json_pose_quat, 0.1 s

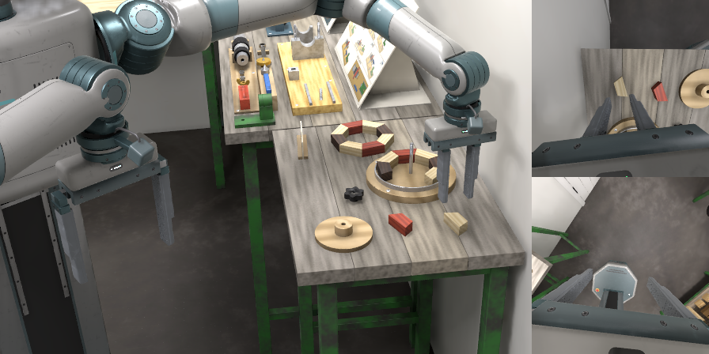R 442 -8 1080, 0 0 -100, 0 -100 0, 128. L 418 714 869, -1 0 -100, -39 -92 0, 43. Base. Camera 1359 -376 1760, -71 48 -51, 59 81 -6
{"right": {"position": [0.442, -0.008, 1.080], "rotation": [0.001, 1.000, 0.000, -0.001], "gripper": 0.128}, "left": {"position": [0.418, 0.714, 0.869], "rotation": [0.001, 0.980, -0.200, -0.003], "gripper": 0.043}, "base": [0.000, 0.000, 0.000]}

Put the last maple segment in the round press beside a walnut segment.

{"right": {"rotation": [0.000, 1.000, 0.000, -0.001]}, "left": {"position": [0.435, 0.705, 0.863], "rotation": [0.003, 0.991, -0.132, 0.000]}, "base": [0.000, 0.000, -0.001]}
